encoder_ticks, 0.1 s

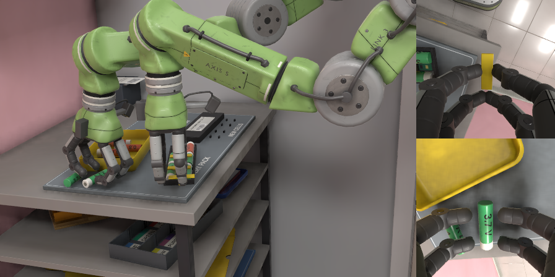R joints -35 28 25 38 23 -102 -93, 571 93 19, 18 -7 -98, -92 34 -19, 26, tips 19 -21 130, 18 21 130, -18 21 130, -18 -21 131. L joints -6 -27 49 92 118 150 47, 394 167 62, 0 0 -100, -23 97 0, 7, tips 19 13 146, 18 -10 146, -18 -5 146, -18 5 145. Torso joints 793. Base. Camera 117 1002 425, 23 -92 -32, -97 -23 -5
1654,2365,2334,2479,2306,887,987,26,19,-21,130,18,21,130,-18,21,130,-18,-21,131,1985,1742,2602,3090,3395,3754,2585,7,19,13,146,18,-10,146,-18,-5,146,-18,5,145,793,0,0,2048

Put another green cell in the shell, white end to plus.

1655,2367,2327,2482,2303,893,983,26,19,-21,130,18,21,130,-18,21,130,-18,-21,131,1985,1739,2611,3088,3390,3760,2579,0,19,-7,136,17,19,129,-18,22,129,-18,-20,130,790,0,0,2048
